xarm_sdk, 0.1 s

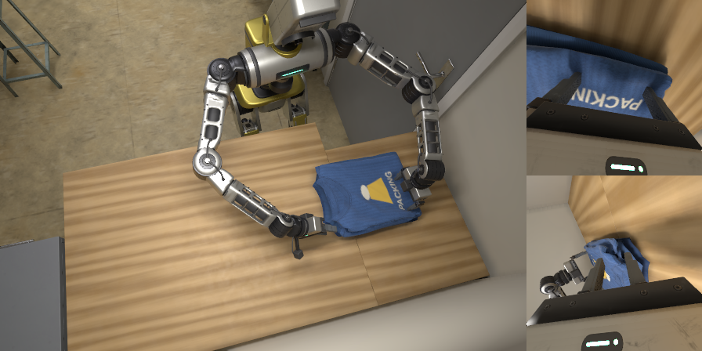R 599 -49 99, 24 78 -58, -17 -55 -82, 36. L 567 284 62, 1 0 -100, 99 -13 1, 110. Base. Camera 748 -375 1223, -34 16 -93, 36 93 3
right.set_servo_cartesian([599.1, -48.9, 99.2, -125.2, -0.1, -17.3])
right.set_gripper_position(280)
left.set_servo_cartesian([567.0, 283.9, 62.0, 179.5, 0.2, 82.6])
left.set_gripper_position(850)
base.move(0.0, 0.0, 0.0)

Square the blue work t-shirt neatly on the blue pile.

right.set_servo_cartesian([598.9, -48.9, 99.1, -125.2, -0.1, -17.3])
left.set_servo_cartesian([567.1, 283.9, 74.0, 179.9, 0.2, 82.7])
